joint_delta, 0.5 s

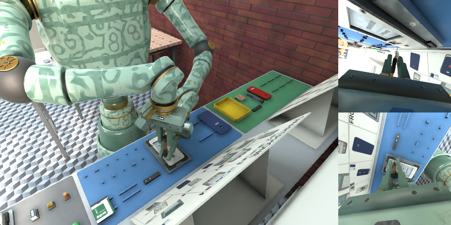R joints 77 13 -86 81 106 -106 -20, 483 -28 121, 0 -1 -100, -85 -53 0, 17. L joints 42 27 -73 91 46 -20 7, 485 -30 52, 46 -76 -46, 86 51 1, 16. Torso joints 370. Base. Camera 793 -236 542, -62 45 -64, 59 80 -1

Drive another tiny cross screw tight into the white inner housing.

R494499500493492506492483 L498501500500499502499500 B500500500
